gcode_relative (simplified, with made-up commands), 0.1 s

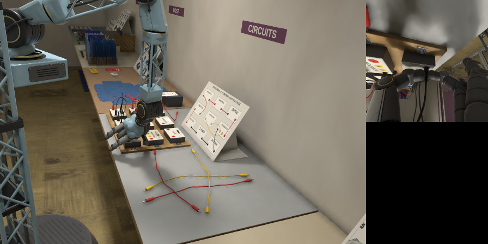R 406 -206 60, 13 63 -76, -97 23 2, 4, tips 0 -16 158, 30 95 177, 0 11 161, -30 94 177. Base. Camera -431 -1201 712, 72 58 -39, 65 -75 8

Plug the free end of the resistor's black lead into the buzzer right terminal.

G91 G1 X0.0 Y0.0 Z0.0 A0.0 B0.0 C0.0 S4.6
M100 (middle) 0.0 1.9 0.0
